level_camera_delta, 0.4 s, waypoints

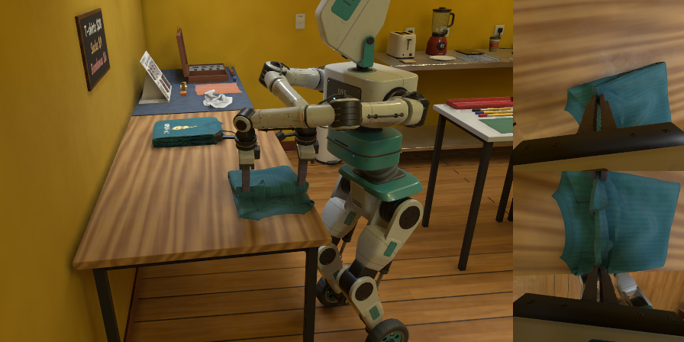R 144 654 1360, -3 98 22, -6 -22 97, 6. L -47 654 1321, -3 98 21, -6 -21 97, 8. Base. Camera 734, -1 41 91, 100 2 0

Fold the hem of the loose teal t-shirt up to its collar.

R501524490502500500501 L502525491503500501499 B500500500
